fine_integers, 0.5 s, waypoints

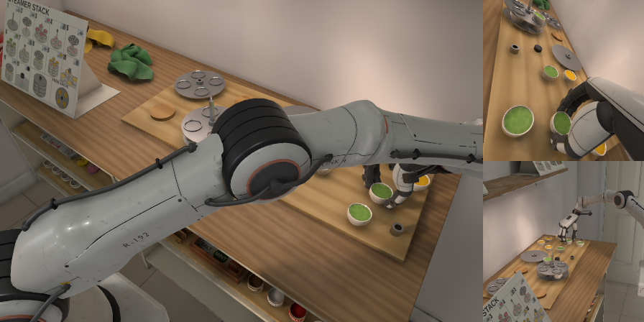R 690 -344 887, 1 0 -100, 64 77 0, 46, tips 22 32 176, 34 99 178, 9 100 178, -14 57 90, -30 57 80. Base. Camera 55 -348 1514, 60 39 -70, 55 -83 1
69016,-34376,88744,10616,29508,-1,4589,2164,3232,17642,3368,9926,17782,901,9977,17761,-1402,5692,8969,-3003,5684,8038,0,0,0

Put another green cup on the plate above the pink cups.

67669,-29869,92357,10637,29542,-63,3109,2260,4656,17366,3262,9049,17603,896,9195,17576,-1386,5831,8239,-3010,5874,7456,-4,-34,-2
